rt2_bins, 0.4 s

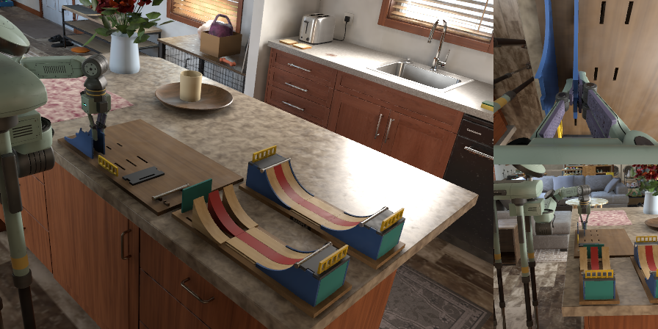R 492 67 77, 0 1 -100, 100 0 0, 5. Base. Camera -341 -1360 837, 67 58 -46, 69 -71 10

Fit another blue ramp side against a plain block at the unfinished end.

0 131 117 153 128 128 112 255 128 128 128
